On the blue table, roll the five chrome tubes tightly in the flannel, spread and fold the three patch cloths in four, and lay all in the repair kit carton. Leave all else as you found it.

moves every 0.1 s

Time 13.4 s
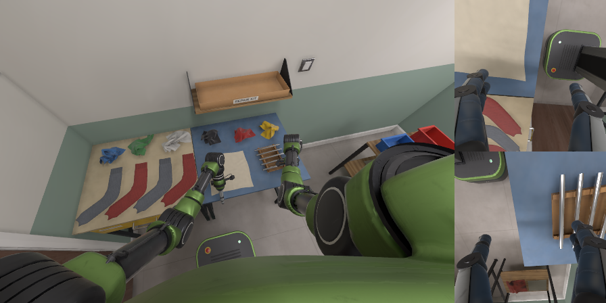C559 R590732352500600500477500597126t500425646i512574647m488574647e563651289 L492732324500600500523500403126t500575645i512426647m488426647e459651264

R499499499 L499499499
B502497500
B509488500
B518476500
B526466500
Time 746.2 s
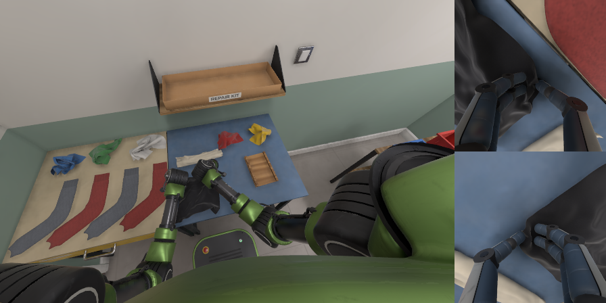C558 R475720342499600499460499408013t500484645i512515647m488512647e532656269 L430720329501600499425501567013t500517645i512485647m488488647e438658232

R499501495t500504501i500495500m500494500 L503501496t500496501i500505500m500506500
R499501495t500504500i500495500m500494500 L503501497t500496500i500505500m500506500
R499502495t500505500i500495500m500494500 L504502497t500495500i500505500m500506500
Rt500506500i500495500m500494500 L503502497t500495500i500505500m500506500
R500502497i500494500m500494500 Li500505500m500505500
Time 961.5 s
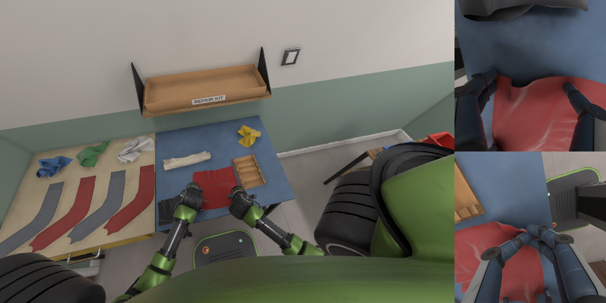C558 R514716308500600500506500400000t500494644i512503646m488501645e581649237 L462719313500600499473501596107t500562646i512439647m488438647e438655215

hold
Rt500523486i500479488m500483490 Lm500501500
R503501499t500514492i500489493m500493495 Li500501500
R505502499t500494499i500509499m500511500
R508502498t500480501i500521500m500523501
R509502497t500476503m500522502
R509501497i500520501m500522502
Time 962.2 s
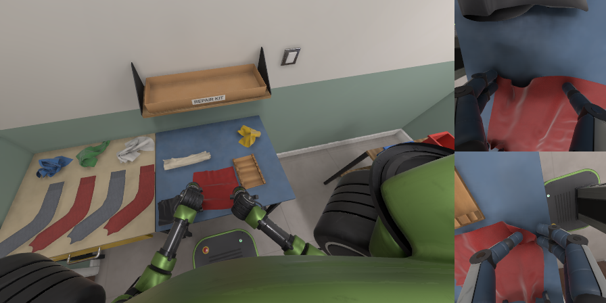C558 R516717307500600500506500400028t500476645i512520646m488521646e582648235 L462719313500600499473501596106t500562646i512439647m488439647e438655215

R508500496t500492501i500510501m500510501
R507499496i500505500m500504500
R506498496
R504496497t500501500
R503494498
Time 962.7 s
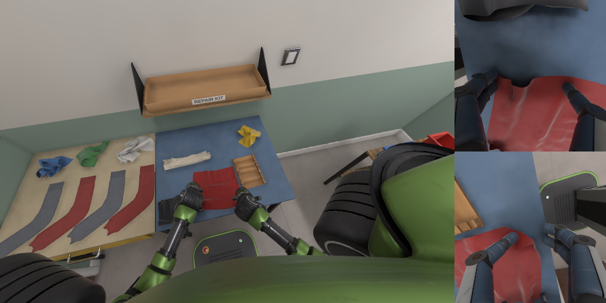C558 R519716306500600500506500400039t500471646i512527646m488527646e584647232 L462719313500600499473501596106t500562646i512439647m488439647e438655215

R503491500
R502487501
R499482504
R496478507
R494477511
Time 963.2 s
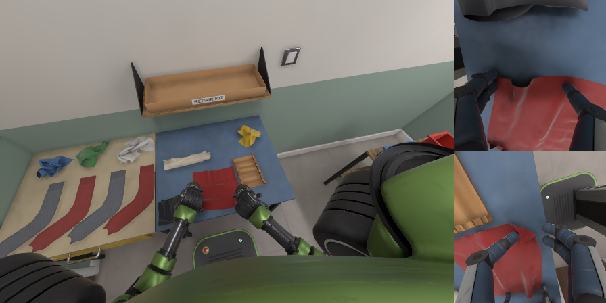C558 R519710307500600501506501400038t500472646i512527646m488527646e583647231 L462719313500600499473501596106t500562646i512439647m488439647e438655215

R492480513
R493485512
R495491508
hold
R499498501
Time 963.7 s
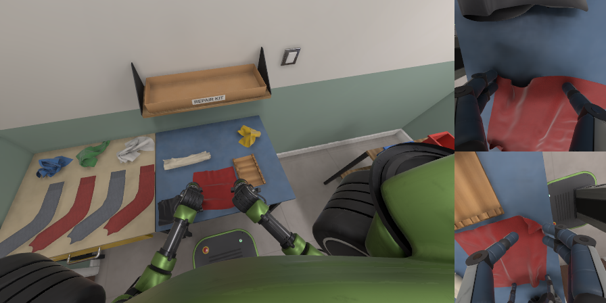C558 R517704311500600500506500400038t500472646i512527646m488527646e580649233 L462719313500600499473501596106t500562646i512439647m488439647e438655215

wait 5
R499500500
hold
hold
hold
hold
R498501501
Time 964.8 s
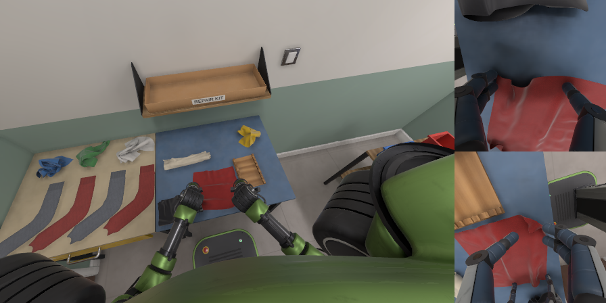C558 R516704312500600500506500400038t500472646i512527646m488527646e579649234 L462719313500600499473501596106t500562646i512439647m488439647e438655215

R495502503502499501500
R491503507504498501500
R488504509505497501500
R486506511506497501500
R485507512507496501500
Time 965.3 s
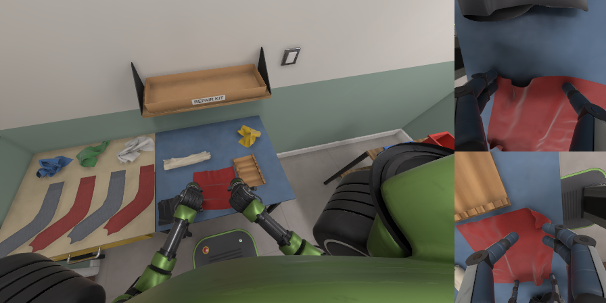C558 R512706315499600507509507401038t500472646i512527646m488527646e578650236 L462719313500600499473501596106t500562646i512439647m488439647e438655215

R484509512509496501500
R485510512510495501500
R486512511510495501500
R486513510509495501500
R487514508508496501500
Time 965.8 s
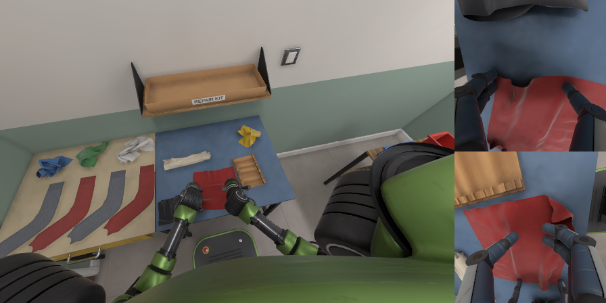C558 R506711320497598519516519403038t500472646i512527646m488527646e578651240 L462719313500600499473501596106t500562646i512439647m488439647e438655215

R489514506507497502500
R493513504506497502500
R496511502505498501500
R500507499
R503503498
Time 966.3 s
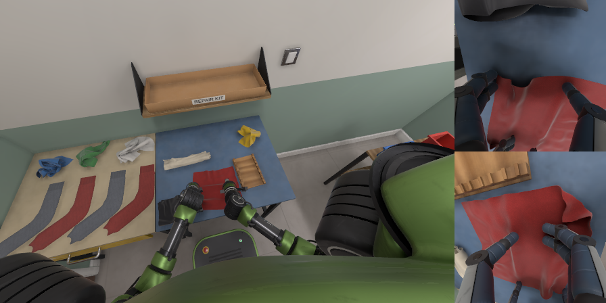C558 R503716322495596527519528406038t500472646i512527646m488527646e578651241 L462719313500600499473501596106t500562646i512439647m488439647e438655215

R507501495
R510500493
R512500492
R513500491
R513500491
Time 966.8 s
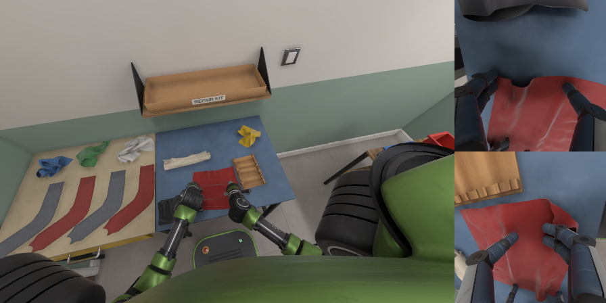C558 R508716319495596527519528406038t500472646i512527646m488527646e581649239 L462719313500600499473501596106t500562646i512439647m488439647e438655215

R513499491
R514500492
R513499492
R513500492
R513500491
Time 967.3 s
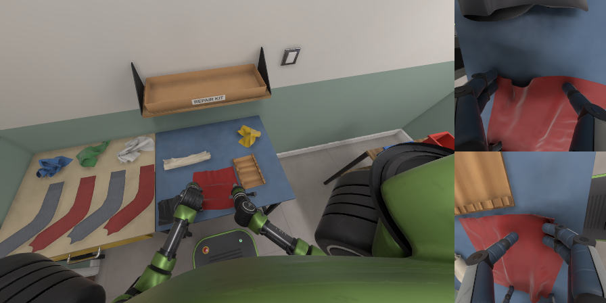C558 R513716316495596527519528406038t500472646i512527646m488527646e586647235 L462719313500600499473501596106t500562646i512439647m488439647e438655215

R513500491
R513500491
R513500491
R513500491
R513500492
